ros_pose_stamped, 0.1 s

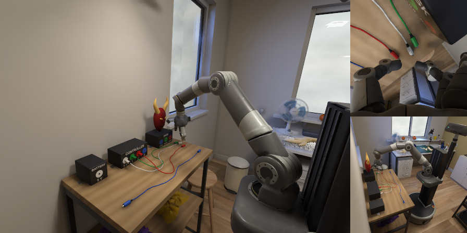R 607 -369 902, -6 -13 -99, 60 -79 7, 31, tips 0 -28 158, 30 125 157, 0 26 160, -30 124 157. Base. Camera 129 614 1342, 47 -85 -25, -87 -50 5
pose: {position: {x: 0.6074, y: -0.3687, z: 0.9020}, orientation: {x: 0.946, y: 0.316, z: -0.050, w: 0.054}}
gripper: {position: 0.0308}
thumb: {thumb_x: 0.0000, thumb_y: -0.0284, thumb_z: 0.1580}
index: {index_x: 0.0303, index_y: 0.1245, index_z: 0.1567}
middle: {middle_x: 0.0000, middle_y: 0.0257, middle_z: 0.1602}
ring: {ring_x: -0.0303, ring_y: 0.1244, ring_z: 0.1573}
base: {forward: 0.0000, left: 0.0000, turn_left: 0.000}

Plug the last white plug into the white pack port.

pose: {position: {x: 0.6088, y: -0.3683, z: 0.9012}, orientation: {x: 0.947, y: 0.312, z: -0.048, w: 0.054}}
gripper: {position: 0.0304}
thumb: {thumb_x: 0.0000, thumb_y: -0.0283, thumb_z: 0.1581}
index: {index_x: 0.0303, index_y: 0.1246, index_z: 0.1566}
middle: {middle_x: 0.0000, middle_y: 0.0263, middle_z: 0.1601}
ring: {ring_x: -0.0303, ring_y: 0.1240, ring_z: 0.1576}
base: {forward: -0.0001, left: 0.0000, turn_left: 0.000}
